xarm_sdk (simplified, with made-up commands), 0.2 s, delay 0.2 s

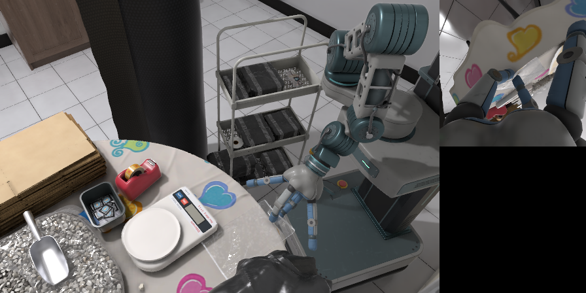R 450 134 11, 66 25 -71, 66 25 71, 0, tips 0 -8 160, 120 0 142, 0 11 160, -120 0 142. Camera 726 522 824, -19 -62 -76, -96 29 -1
arm.set_servo_cartesian([449.7, 134.2, 11.2, 135.0, 0.0, 110.5])
arm.set_gripper_position(0)
arm.move_thumb(0.0, -7.6, 159.8)
arm.move_index(119.5, 0.0, 142.1)
arm.move_middle(0.0, 10.6, 160.4)
arm.move_ring(-120.0, 0.0, 141.8)

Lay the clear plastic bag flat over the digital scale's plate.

arm.set_servo_cartesian([452.1, 133.0, 33.8, 135.0, 0.0, 110.5])
arm.move_thumb(0.0, 4.1, 154.0)
arm.move_index(108.5, 0.0, 150.1)
arm.move_middle(0.0, -6.5, 151.7)
arm.move_ring(-109.0, 0.0, 150.1)
